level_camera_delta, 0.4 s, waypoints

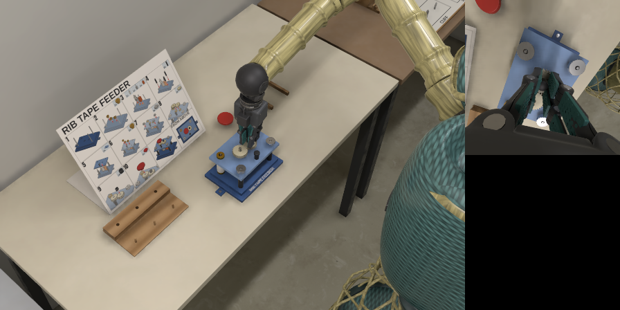R 55 1349 1150, 0 100 0, 85 0 -53, 13. Base. Camera 1486, 0 78 63, 100 0 0

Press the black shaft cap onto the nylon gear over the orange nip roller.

R500506500499501500487 B500500500
